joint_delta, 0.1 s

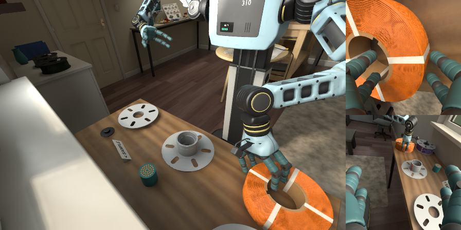R joints 18 130 -51 123 19 67 129, 332 -308 301, 24 93 -29, 96 -17 23, 112, tips 19 -66 131, 19 66 131, -19 66 131, -19 -66 131. L joints 49 46 -61 90 -136 95 -68, 514 312 54, 9 36 -93, -24 -90 -38, 71, tips 19 44 131, 19 -44 131, -19 -43 131, -19 43 131. Torso joints 716. Camera 847 344 478, -52 -61 -60, -71 70 -9

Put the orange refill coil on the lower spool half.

L493497495493494487502491t500495500i500505500m500505500r500495500
